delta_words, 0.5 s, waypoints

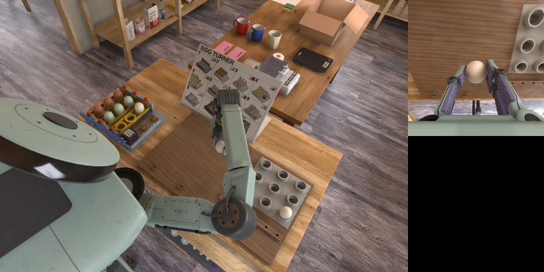R 103 843 593, 1 100 -1, 80 -1 -60, 41. Base. Camera 985, 3 80 60, 100 -4 0

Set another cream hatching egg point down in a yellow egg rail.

R left 176 down 1 away 96 ccw 1 tipleft 1 close 3 B500500500
